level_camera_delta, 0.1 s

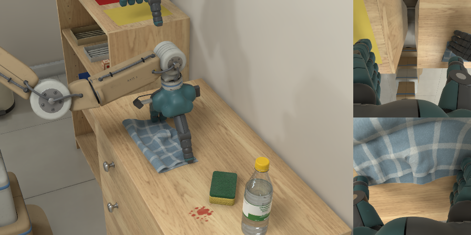R 4 922 1235, 8 100 5, -29 -2 96, 156, tips 0 -109 171, 43 106 175, 14 106 175, -14 106 175, -43 106 175. L -96 652 1549, 0 100 0, 43 0 -90, 156, tips 0 97 180, 43 -93 183, 14 -93 183, -14 -93 183, -43 -93 183. Camera 940, 0 57 82, 100 0 0

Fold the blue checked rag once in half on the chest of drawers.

R499503499500500500500t500497499i500500500m500500500r500500500l500500500 L501500500
